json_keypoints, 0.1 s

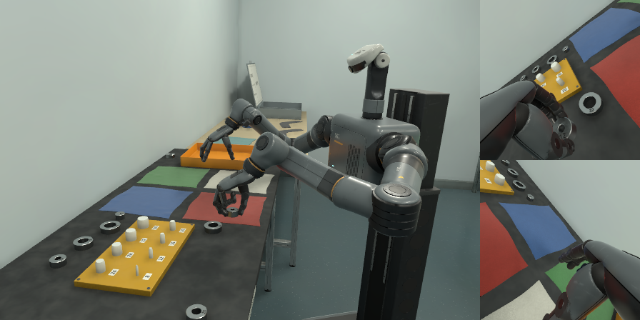R 503 -348 126, 0 0 -100, 100 0 0, 96, tips 17 -13 122, 29 106 124, 6 107 125, -18 107 121. L 539 102 95, 0 0 -100, -97 26 0, 27, tips 17 -21 123, 25 -66 125, 6 -63 124, -13 -42 57. Base. Camera 731 1030 523, -22 -94 -28, -98 22 2
{"right": {"points": [503.5, -348.0, 246.0, 445.5, -348.1, 126.0, 561.5, -348.1, 126.0], "thumb": [16.8, -12.7, 121.9], "index": [29.1, 105.9, 123.5], "middle": [5.6, 107.0, 124.6], "ring": [-18.0, 106.8, 121.1]}, "left": {"points": [538.2, 102.4, 215.4, 515.8, 108.2, 95.3, 561.3, 96.1, 95.5], "thumb": [16.6, -20.7, 123.4], "index": [25.2, -65.7, 124.9], "middle": [5.6, -62.9, 124.1], "ring": [-13.5, -42.1, 56.7]}, "base": [0.0, 0.0, 0.000]}

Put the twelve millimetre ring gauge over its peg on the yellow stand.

{"right": {"points": [503.0, -348.2, 246.3, 445.0, -348.2, 126.3, 561.0, -348.2, 126.3]}, "left": {"points": [579.3, 118.9, 222.2, 564.9, 122.3, 102.1, 596.1, 114.0, 102.4], "thumb": [19.4, -44.1, 117.5], "index": [24.2, -53.5, 121.5], "middle": [5.6, -53.0, 120.2], "ring": [-13.4, -42.4, 56.4]}}
